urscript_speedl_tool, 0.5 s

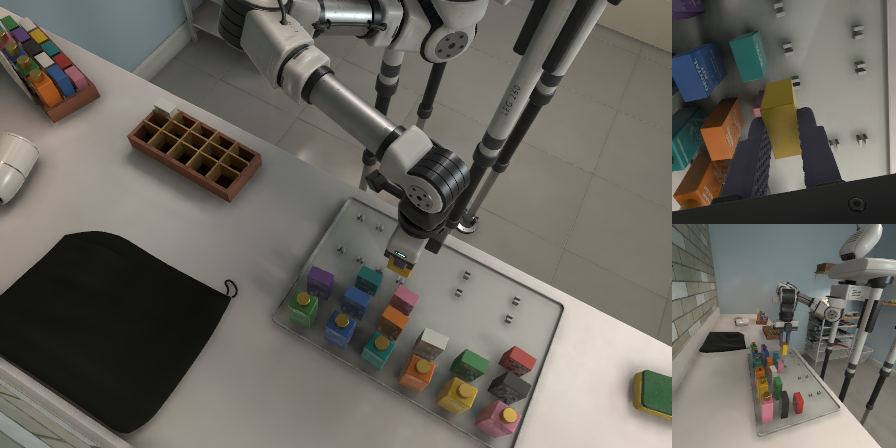R 155 760 344, 0 100 -1, 50 1 87, 21. Base. Camera 901, 5 89 46, 100 -5 0

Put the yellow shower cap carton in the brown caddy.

speedl(in_tool([0.244, 0.036, -0.018, 0.01, 0.01, 0.02]), a=5)
rq_move(254)
set_base([0.000, 0.000, 0.000])
